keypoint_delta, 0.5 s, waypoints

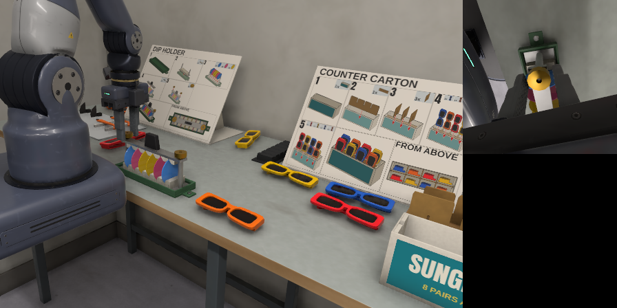R -242 283 866, 0 100 0, 50 0 87, 34. Base. Camera 1180, 2 35 94, 100 -5 0

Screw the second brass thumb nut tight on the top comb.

R499500499557499502444499499 B500500500
